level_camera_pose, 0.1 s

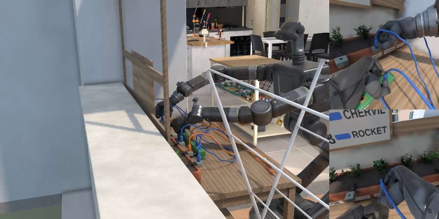R -35 581 1863, -14 73 -67, -98 -2 18, 12, tips 17 28 107, 17 66 108, 6 44 73, -10 40 65, -22 39 57. L 69 642 1856, 13 72 68, 98 -1 -18, 13, tips 18 -27 107, 17 -66 108, 6 -44 72, -10 -40 62, -22 -39 57. Base. Camera 685, -1 27 96, 100 4 0
R491645716486573433402498518012t500500500i500500500m500500500r500500500l500500500 L517661714513572568598499482013t500500500i500500500m500500500r500500500l500500500 B500500500

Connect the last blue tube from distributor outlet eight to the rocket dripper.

R492643717487576437401497516012t501500499m500500501r500499501l500500502 L517657713513576564598498483014t499502500m500500501r500500501l500500502
